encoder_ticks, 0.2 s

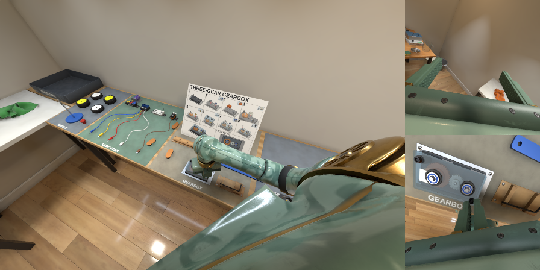R joints 13 29 -34 117 82 -135 -63, 330 -194 60, -1 1 -100, -40 -92 -1, 7. L joints 67 24 43 139 109 121 -59, 222 635 610, 32 95 -7, 91 -28 29, 110. Torso joints 427. Base. Head -31 48. Camera 106 -41 640, 57 -34 -75, -52 -85 0
2200,2379,1660,3378,2976,518,1328,7,2806,2318,2537,3629,3291,3423,1374,110,427,0,0,2048,1692,2599

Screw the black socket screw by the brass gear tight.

2191,2359,1680,3375,2971,500,1564,0,2806,2318,2537,3629,3290,3423,1375,110,427,0,0,2048,1693,2599
